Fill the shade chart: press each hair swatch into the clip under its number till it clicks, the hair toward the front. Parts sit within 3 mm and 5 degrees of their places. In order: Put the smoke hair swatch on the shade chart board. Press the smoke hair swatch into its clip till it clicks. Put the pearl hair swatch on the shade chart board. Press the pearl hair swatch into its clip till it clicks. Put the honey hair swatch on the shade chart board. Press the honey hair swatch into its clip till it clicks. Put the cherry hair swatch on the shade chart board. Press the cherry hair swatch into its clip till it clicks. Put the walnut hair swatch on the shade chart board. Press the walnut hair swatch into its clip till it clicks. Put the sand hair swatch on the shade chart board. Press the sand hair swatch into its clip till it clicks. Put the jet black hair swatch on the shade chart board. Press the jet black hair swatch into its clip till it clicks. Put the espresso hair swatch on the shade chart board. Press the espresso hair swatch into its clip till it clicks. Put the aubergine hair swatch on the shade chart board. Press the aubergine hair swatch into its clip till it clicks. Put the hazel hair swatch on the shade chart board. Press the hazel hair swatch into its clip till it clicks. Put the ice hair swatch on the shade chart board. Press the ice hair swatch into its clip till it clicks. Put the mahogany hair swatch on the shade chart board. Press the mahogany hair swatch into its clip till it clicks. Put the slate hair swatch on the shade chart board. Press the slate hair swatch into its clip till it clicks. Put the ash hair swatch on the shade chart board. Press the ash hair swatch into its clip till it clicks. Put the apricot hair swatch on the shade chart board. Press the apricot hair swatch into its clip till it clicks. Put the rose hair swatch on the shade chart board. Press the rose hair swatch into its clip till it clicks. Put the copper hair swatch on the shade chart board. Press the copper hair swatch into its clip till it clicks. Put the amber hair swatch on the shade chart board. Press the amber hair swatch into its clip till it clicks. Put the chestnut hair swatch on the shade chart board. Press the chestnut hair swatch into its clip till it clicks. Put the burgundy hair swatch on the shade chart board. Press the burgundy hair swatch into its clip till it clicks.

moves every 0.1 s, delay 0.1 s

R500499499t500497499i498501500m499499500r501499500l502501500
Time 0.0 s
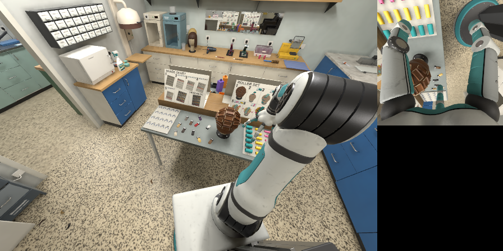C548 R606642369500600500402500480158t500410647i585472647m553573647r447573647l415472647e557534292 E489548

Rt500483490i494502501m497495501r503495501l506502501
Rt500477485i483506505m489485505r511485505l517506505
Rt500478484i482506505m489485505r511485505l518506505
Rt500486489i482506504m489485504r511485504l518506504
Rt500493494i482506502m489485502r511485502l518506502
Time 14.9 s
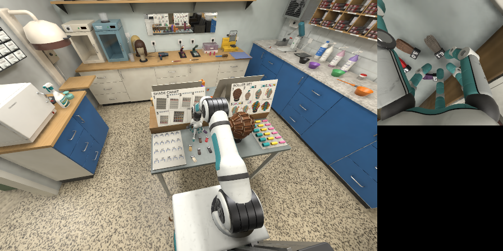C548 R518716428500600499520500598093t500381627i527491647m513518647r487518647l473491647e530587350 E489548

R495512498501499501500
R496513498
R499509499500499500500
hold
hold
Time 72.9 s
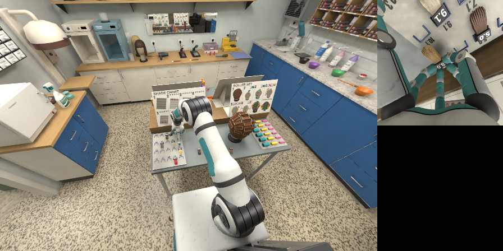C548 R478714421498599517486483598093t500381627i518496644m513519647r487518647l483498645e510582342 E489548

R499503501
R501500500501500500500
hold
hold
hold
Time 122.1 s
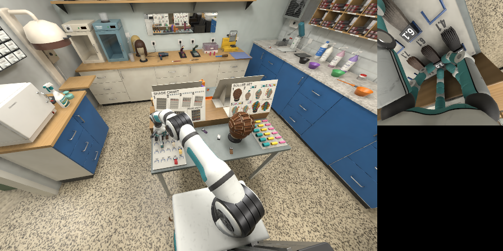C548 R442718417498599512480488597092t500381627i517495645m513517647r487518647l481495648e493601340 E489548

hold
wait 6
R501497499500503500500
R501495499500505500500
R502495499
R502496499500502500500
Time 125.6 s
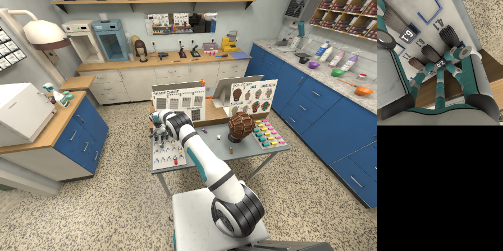C548 R442718418499599512488488598092t500381627i526492644m513517647r487518647l479495649e493601340 E489548

R500499498499499500500m500501500l494501499
R503491496496497500500i509497504m501502500l494495500
R506483493493496499500i509497504m500501500l495489500
R509488492492496499500i504499502l498491500
R510500492493496499500i495502499l501496500
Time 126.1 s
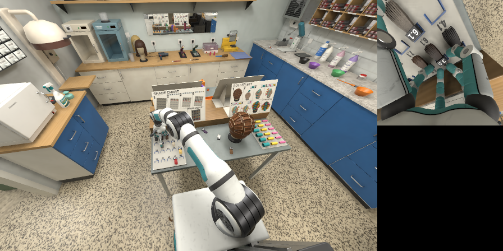C548 R443715416499600507484493599093t500381627i533489647m513519647r487518647l474495648e494599340 E489548

R507508497496497499500i492503499l501501500
R502509502i492503499l501502499
R500508501
R502510499m501503503
Rm502506504
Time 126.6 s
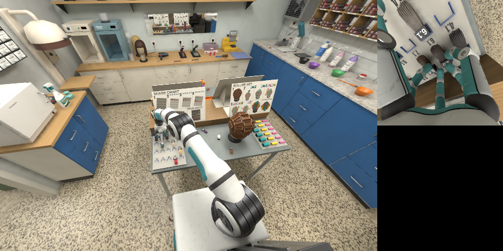C548 R445716416500600501480499598090t500381627i526492647m512515644r487518647l475492647e495603341 E489548

R503508498m503508505
R503508497m503510505
Rm504513506
R504506497m504514506
R505500495m504515506
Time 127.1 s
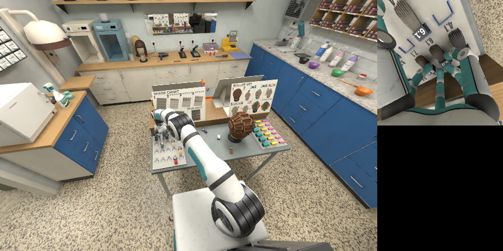C548 R444717416499600501480499598089t500381627i525492647m511514643r487518647l475492647e495604342 E489548

R506492494m504516506
R510482496m503514505
R516472500499499500500m503507503
R528470503499496500500m500494499
R539474505500493500500m499490498
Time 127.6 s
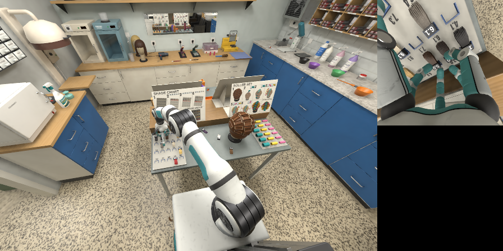C548 R449710414500600500479500598100t500381627i525492647m515529649r487518647l475492647e497595340 E489548

R546480507500492500500m498490497
R549484508500491500500
R550489509500491500500
R550492509500490499500
R551494508500489499500
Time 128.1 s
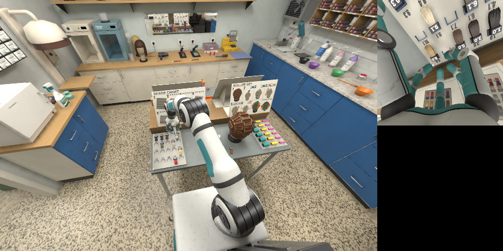C548 R472700419499600500465500594093t500381627i525492647m514519647r487518647l475492647e509581341 E489548

R551496508500489500500
R551497508500490500500
R551499508500490500500
R551501509500490500500
R551502509500490499500
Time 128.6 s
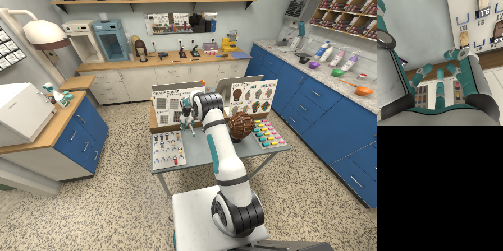C548 R499699424499600500447500585093t500381627i525492647m514519647r487518647l475492647e522577344 E489548

R551504508500490499500
R550506508500491500500
R547509507500493500500
R542511507500495500500
R530511505500497499500
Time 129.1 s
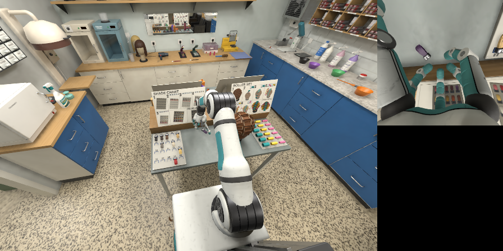C548 R526702429500600500433500574093t500381627i525492647m514519647r487518647l475492647e535579347 E489548

R519510502
R509507500501499500500
R504503500
R501501499
hold
